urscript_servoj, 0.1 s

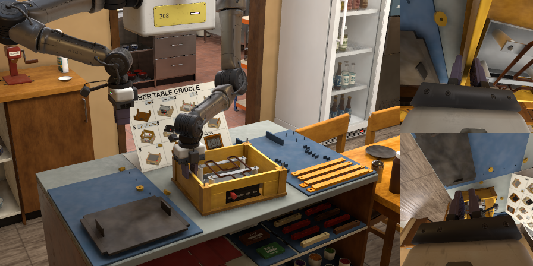R joints 66 74 -96 130 66 -73 -25, 341 -339 334, 1 -1 -100, -99 10 -1, 13. L joints 20 -7 -62 70 14 -85 54, 344 -113 97, 0 1 -100, 10 99 1, 20. Torso joints 653. Base. Camera 1614 -820 846, -80 47 -38, 51 86 0
servoj([1.1561, 1.2990, -1.6670, 2.2605, 1.1474, -1.2724, -0.4338]) # right
rq_move(221) # right
servoj([0.3416, -0.1205, -1.0853, 1.2147, 0.2416, -1.4892, 0.9492]) # left
rq_move(202) # left
set_torso([0.653])
set_base([0.000, 0.000, 0.0000])

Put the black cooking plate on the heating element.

servoj([0.3427, -0.1073, -1.0753, 1.3142, 0.2453, -1.5775, 0.9592]) # left
